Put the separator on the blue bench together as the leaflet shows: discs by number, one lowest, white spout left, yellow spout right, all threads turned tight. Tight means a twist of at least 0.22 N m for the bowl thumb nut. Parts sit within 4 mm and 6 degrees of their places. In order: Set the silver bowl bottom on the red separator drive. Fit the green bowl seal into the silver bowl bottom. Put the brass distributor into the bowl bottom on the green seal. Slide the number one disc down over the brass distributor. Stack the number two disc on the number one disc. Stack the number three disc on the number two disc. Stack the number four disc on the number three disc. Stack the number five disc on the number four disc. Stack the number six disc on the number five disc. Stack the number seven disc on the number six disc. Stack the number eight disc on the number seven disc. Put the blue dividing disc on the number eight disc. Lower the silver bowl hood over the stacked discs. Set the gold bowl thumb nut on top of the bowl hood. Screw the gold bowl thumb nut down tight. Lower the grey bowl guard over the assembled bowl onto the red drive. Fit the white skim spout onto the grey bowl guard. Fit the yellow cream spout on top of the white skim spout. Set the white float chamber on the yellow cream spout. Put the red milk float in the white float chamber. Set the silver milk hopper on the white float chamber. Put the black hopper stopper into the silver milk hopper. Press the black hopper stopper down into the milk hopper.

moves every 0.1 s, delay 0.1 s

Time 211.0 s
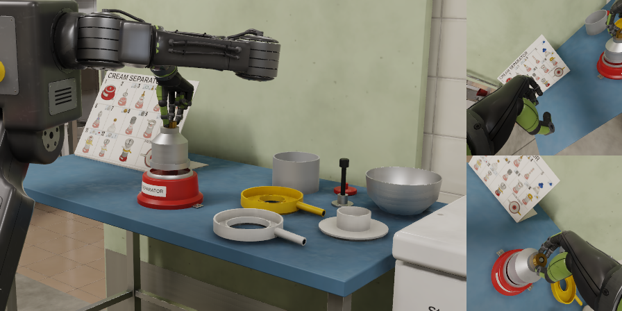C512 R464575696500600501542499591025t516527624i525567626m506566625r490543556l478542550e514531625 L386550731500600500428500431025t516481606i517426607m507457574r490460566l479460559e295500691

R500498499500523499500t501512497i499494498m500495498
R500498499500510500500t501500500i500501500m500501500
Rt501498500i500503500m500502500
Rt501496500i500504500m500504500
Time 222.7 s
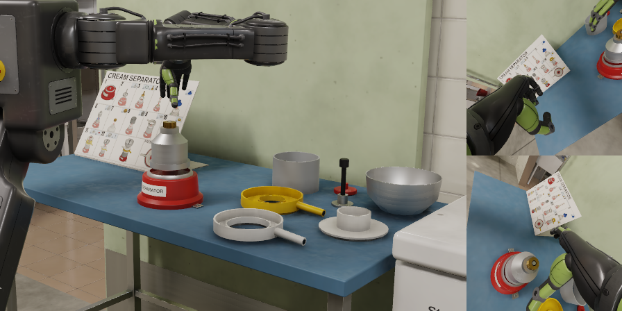C512 R463565697501600501479499598096t514464607i521630607m504629609r487629606l468621588e518521614 L386550731500600500428500431025t516481606i517426607m507457574r490460566l479460559e295499691

R501493500500501500500t500505504i500497502m500498502
R504489501500503500500t500503503i500497503m500497503
R515496505500507500500t500506504i500496503m500498501
R528507510500510500500t500499500i500499501m500499501
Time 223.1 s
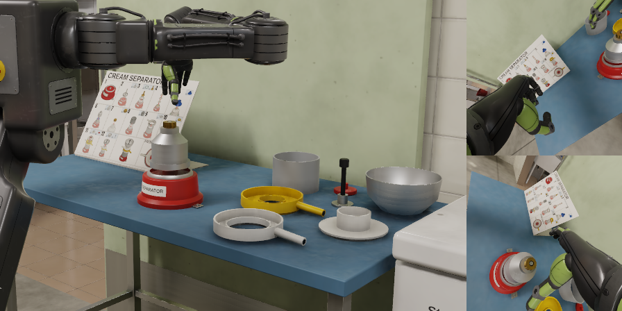C512 R465563697501600501482499598096t515468610i521626610m504627611r487627608l470622587e518521614 L386550731500600500428500431025t516481606i517426607m507457574r490460566l479460559e295499691

R540515515500512500500t500505503i500496502m500498501
R548519518500514500500t500497498i500501499m500500501
R553520519500515500500e500502500
R553521518500516500500t500497498m500501500e499504503
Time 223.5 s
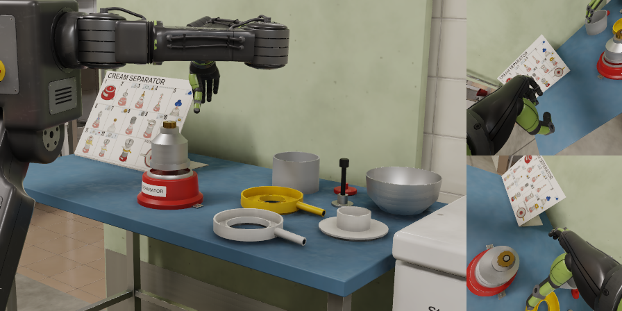C512 R484570705500600500501500600096t515470611i521624611m504626612r487627608l470622587e518523612 L386550731500600500428500431025t516481606i517426607m507457574r490460566l479460559e295499691

R552519519501516499500e498506508
R551520519500515499500
R551520519500515500500
R552520519501516500500
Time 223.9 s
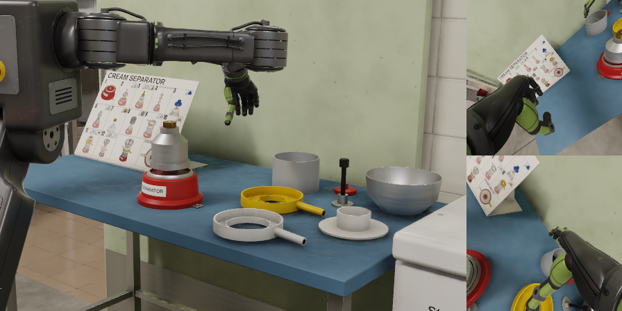C512 R507579713500600500525500597096t515468610i521625610m504626612r487627608l470622587e518525614 L386550731500600500428500431025t516481606i517426607m507457574r490460566l479460559e295499691

R552520520501516499500
R551520520500516499500
R551520520500515499500
R548519519501515499500
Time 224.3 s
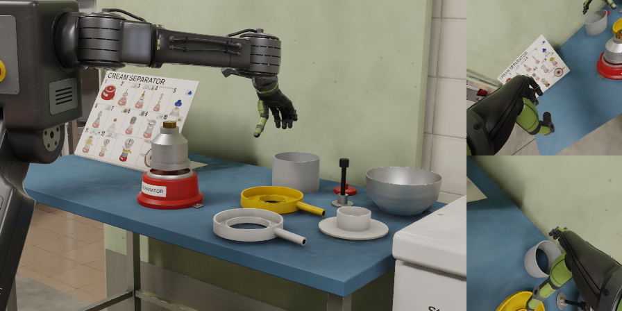C512 R530589722499600499547501588096t515468610i521625610m504626612r487627608l470622587e515529623 L386550731500600500428500431025t516481606i517426607m507457574r490460566l479460559e295500691

R538519515501513499500
R527518511501511499500
R513516506
R502512502501502499500
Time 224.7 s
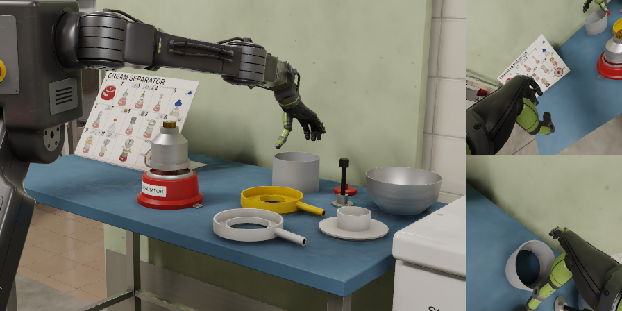C512 R546598728499600500562500578096t515468610i521625610m504626612r487627608l470622587e508534636 L386550731500600500428500431025t516481606i517426607m507457574r490460566l479460559e294499691

R498507500
R498503499
Re499498505
hold
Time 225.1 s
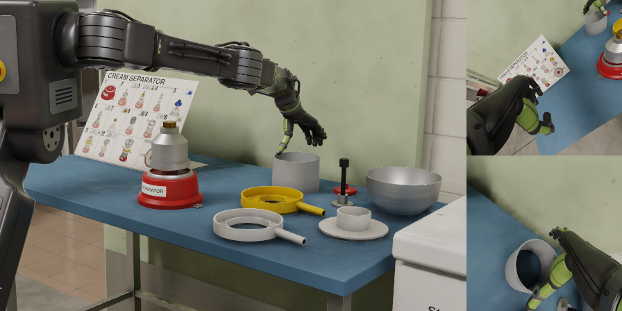C512 R546601728500600501563500578096t515468610i521625610m504626612r487627608l470622587e506537638 L386550731500600500428500431025t516481606i517426607m507457574r490460566l479460559e294499691

R499497500500500500500
hold
hold
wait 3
R498498498
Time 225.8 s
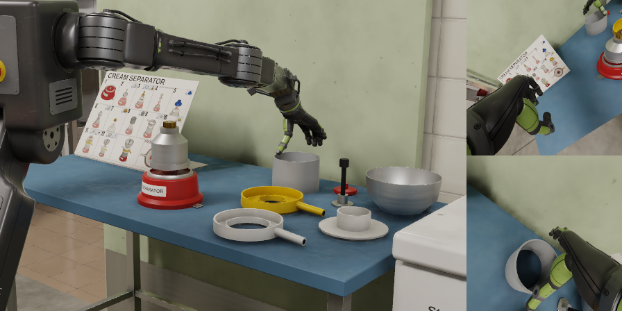C512 R546601729500600500563500578096t515468610i521625610m504626612r487627608l470622587e506536639 L386550731500600500428500431025t516481606i517426607m507457574r490460566l479460559e294500691

hold
hold
hold
R499506499
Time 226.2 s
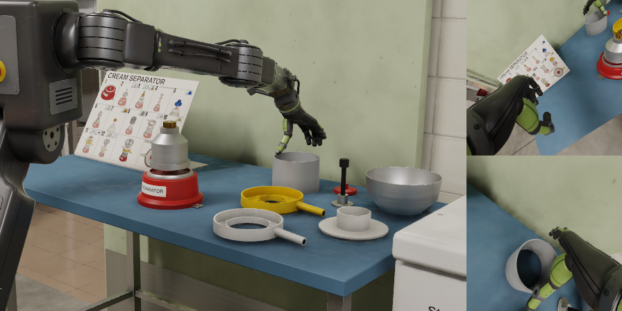C512 R546601728500600500563500578096t515468610i521625610m504626612r487627608l470622587e506536638 L386550731500600500428500431025t516481606i517426607m507457574r490460566l479460559e294500691

R499513499
R498515499
R498512499
R499507498
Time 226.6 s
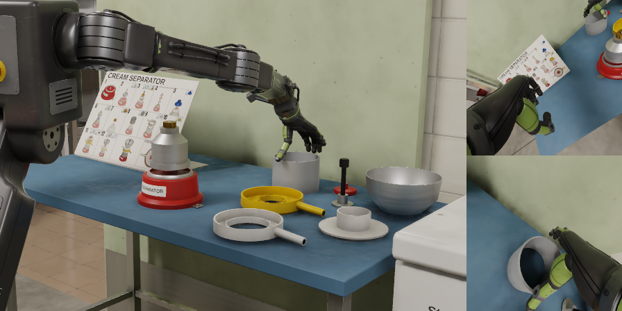C512 R546606729500600500563500578096t515468610i521625610m504626612r487627608l470622587e505538639 L386550731500600500428500431025t516481606i517426607m507457574r490460566l479460559e294500691

hold
hold
Rt500503503i500496503m500494504r500494504l501498503
Rt500504503
Rt500504503i500497503m500495504r500494504l501497503
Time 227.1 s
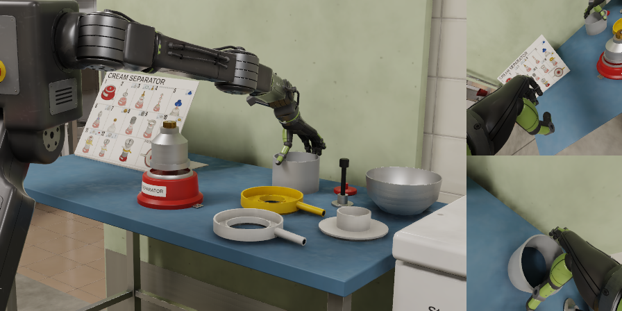C512 R546608728500600500563500578096t515468611i521624611m504625613r487626609l470621588e504539640 L386550731500600500428500431025t516481606i517426607m507457574r490460566l479460559e294500691

Rt500501501i500497503m500496504r500495504l501496504
Rt500497498i500497503m500495504r500496503
Ri500495503m500494503r500496503l500497503
Ri500495504m500494504r500495503l500496504
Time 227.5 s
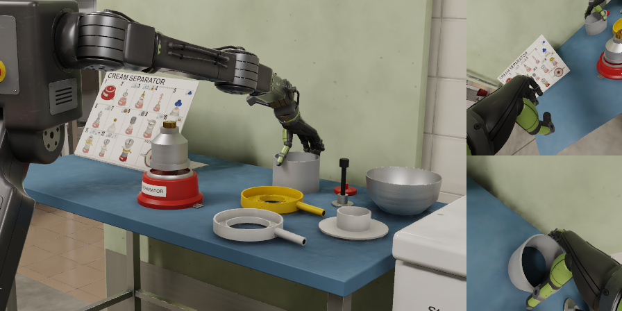C512 R546608728500600500563500578096t515470613i521620615m504618619r487618615l472617592e504539640 L386550731500600500428500431025t516481606i517426607m507457574r490460566l479460559e294500691

Ri500495503m500500499r500495503l500496504
Ri500495503r500495503l500495504
Rt500502502i500497501m500498501r500495503l500493505
Rt500506504i500496502m500496503
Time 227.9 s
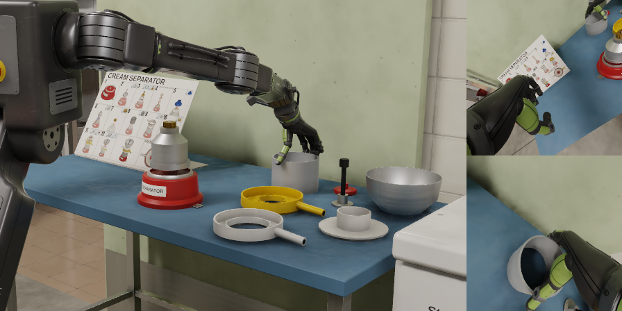C512 R546608729500600500563500578096t515468611i521615619m504616619r487612618l472612597e504539640 L386550731500600500428500431025t516481606i517426607m507457574r490460566l479460559e294500691

Ri500497501m500496502
Ri500496502m500497501
Ri500495502m500496501l500499501
Rt499502501i500493503r500498501
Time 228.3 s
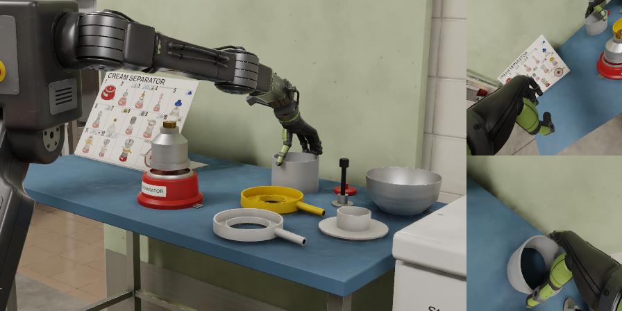C512 R546608728500600500563500578096t516472614i521615619m504613621r487610620l472606601e504539640 L386550731500600500428500431025t516481606i517426607m507457574r490460566l479460559e294500691

R499498499t499503501
R499492499i499492503m500495501r501497501
R499482499t498503502m500494502r501496501
R499465499500497499500t497503502i499491503
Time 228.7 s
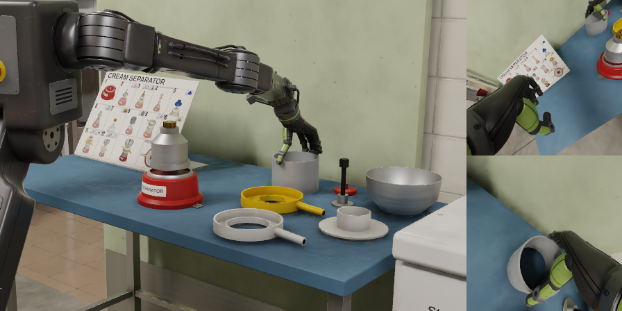C512 R546606728500600500563500578096t516474615i521612620m504612622r488609621l472606601e505539640 L386550731500600500428500431025t516481606i517426607m507457574r490460566l479460559e294500691

R496453498500493499500t500510505i500494503m500495502r500499500l500498501
R485448494501490500500t501511504i500495502m500496501r500496501l500497502
R473451490500488501500t501497499i501503500m500498502r499494501l500497502e516476476
R479470491t500499501i500498502m500498501r500494500e509484486
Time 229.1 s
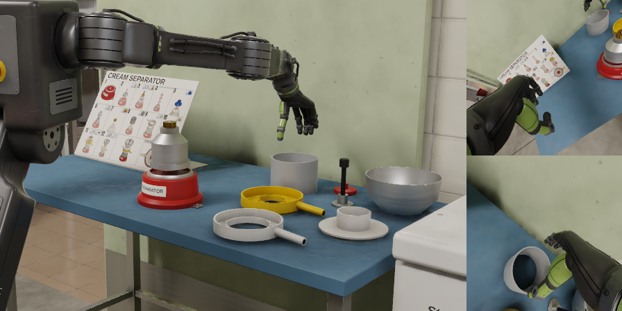C512 R542586727501600501554499584096t515484620i521603624m504605624r488604622l471603603e510531633 L386550731500600500428500431025t516481606i517426607m507457574r490460566l479460559e294500691

R491491496500498500500t500500501i500489502m500493501r500496500l501497502
Rt500503501i500497501m500495500r500496500l501497502
Rt500505502i500496500m500495500r500495500l500497502
Rt500506503i500497500m500495500r500495500l500497502
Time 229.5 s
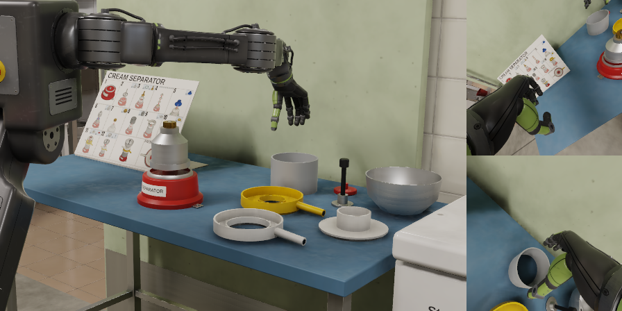C512 R538582726501600501550499587096t515482620i521600625m504600625r488598622l472600605e513527628 L386550731500600500428500431025t516481606i517426607m507457574r490460566l479460559e295500691

Rt500501501i500495500m500495500r500495500l500496502
Rt500504502i500496500m500495500r500495500
Rt500504502i500496500m500495500r500495500l500495502
Ri500496500m500495500r500495500
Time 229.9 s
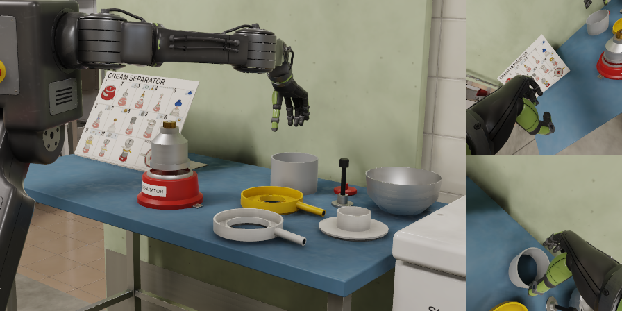C512 R538582726500600501550499587092t515487623i521594626m504594625r488591622l472595607e513527628 L386550731500600500428500431025t516481606i517426607m507457574r490460566l479460559e294500691

Rt500504501i500496500m500495500r500495500l500496501
Rt500504501i500496500m500495500r500495500l500493501
Rt500507501i500496500m500495500r500495500l500493501
Rt500506500i500496500m500495500r500495500l500494500
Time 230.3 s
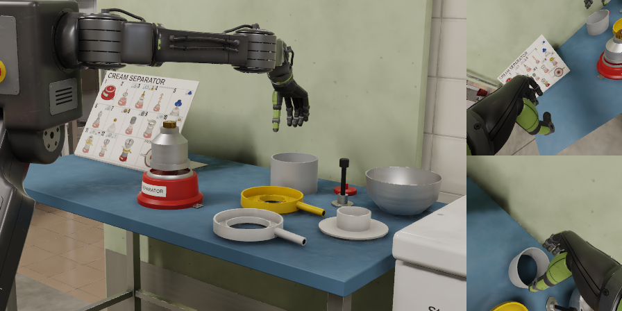C512 R538582726500600501550499587080t515492624i521588626m504587625r488585622l472587609e513527628 L386550731500600500428500431025t516481606i517426607m507457574r490460566l479460559e294500691

Rt500505500i500496500m500495500r500495500l500495500
Rt500504500i500496500m500495500r500495500l500496500
Rt500505500i500496500m500495500r500495500l500495500
Ri500495500m500495500r500495500l500495500
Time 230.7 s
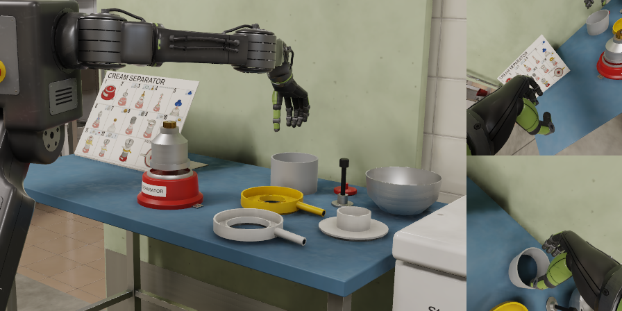C512 R538582726500600501550499587067t515500625i521583626m504581625r488578622l472580609e513527628 L386550731500600500428500431025t516481606i517426607m507457574r490460566l479460559e294500691

Rt500504500i500495500m500495500r500495500l500495500
Rt500505500i500495500m500495500r500495500l500495500
Rt500505500i500495500m500495500r500495500l500495500
R499496499t500496500i500515500m500518500r500521500l500517499
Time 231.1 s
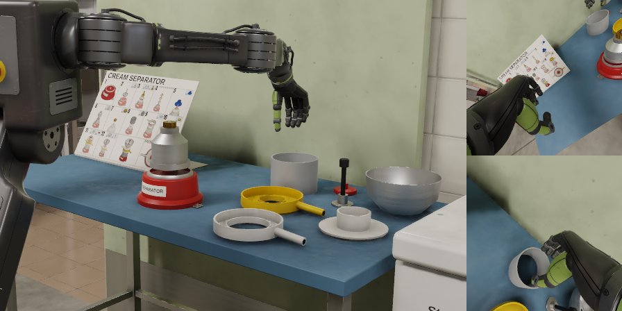C512 R538582726500600501550499587055t515506625i521577626m504574625r488572622l472573609e513527628 L386550731500600500428500431025t516481606i517426607m507457574r490460566l479460559e294500691

R500492499500502500500t500482499i500525500m500528501r500530501l500527496
R504495500500504500500t500474494i500537491m500535495r500535496l496536486
R511511500500506500500t500472489i500530487m500531488r500532488l498531480
R515529500500508500500t500479487i500521488l500520484
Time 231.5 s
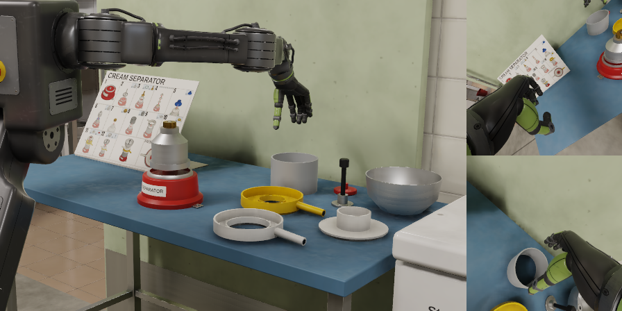C512 R540581726500600501553499585096t515484621i521609622m504607623r488606620l470606601e513526629 L386550731500600500428500431025t516481606i517426607m507457574r490460566l479460559e294500691

R512541500500509500500i500512492m500515491
R506539499500508500500r500507495l500505495
R501527499
R499514499
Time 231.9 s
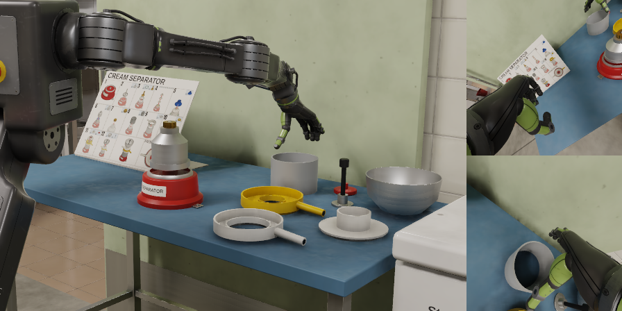C512 R545598726500600500563500578096t515468611i521625611m504626612r488625610l470621588e510533633 L386550731500600500428500431025t516481606i517426607m507457574r490460566l479460559e294500691

R499505498
R499501499
R499499499
hold
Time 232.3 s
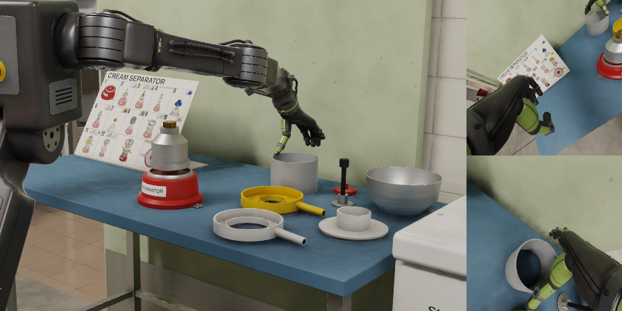C512 R545601726500600501563500578096t515468610i521626611m504627612r488626608l470622587e509535634 L386550731500600500428500431025t516481606i517426607m507457574r490460566l479460559e294500691

hold
R499502499
R499506500
R498511500
R498513500
